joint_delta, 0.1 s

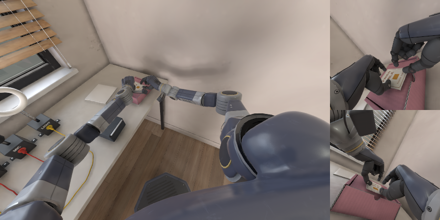R joints 39 63 -103 54 45 31 34, 702 -123 96, 61 55 -57, 52 26 82, 4, tips 15 33 124, 16 61 126, 7 43 74, -10 41 64, -22 39 59. L joints 0 59 -69 48 -12 -30 73, 737 -68 85, 55 -17 -82, -79 22 -58, 17, tips 16 -26 120, 15 -73 125, 6 -44 74, -10 -40 66, -22 -39 60. Torso joints 603. Base. Camera 99 -31 606, 55 -23 -80, -39 -92 0

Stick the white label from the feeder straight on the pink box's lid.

R495500500493500502502501t500499500i500499500m500500501r500499502l500500501 L497496502483485508510515t491515503i500500500m499500500r500499500l500500500 B500500500
